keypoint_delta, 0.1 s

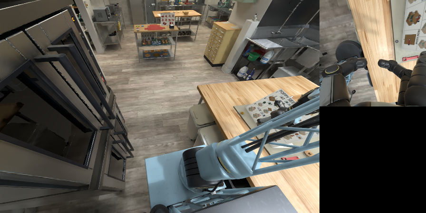R 683 610 337, 2 100 9, 99 -1 -12, 27, tips 0 -26 158, 30 125 157, 0 24 160, -30 124 156. Base. Camera 1791, 0 77 64, 100 0 0

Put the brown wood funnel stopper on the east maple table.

R539511457511499505500499495t500501500i500500500m500500500r500500500 B500500500
